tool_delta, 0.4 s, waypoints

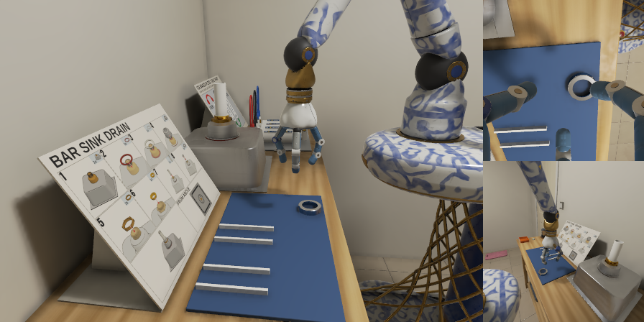R 129 276 719, 0 100 0, 73 0 -68, 65, tips 0 -40 146, 35 20 147, -35 20 147. Base. Camera 1202, -1 35 94, 100 4 0

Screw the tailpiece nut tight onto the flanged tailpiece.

R494546580500500500501t500499500i500501500m500500499 B500500500
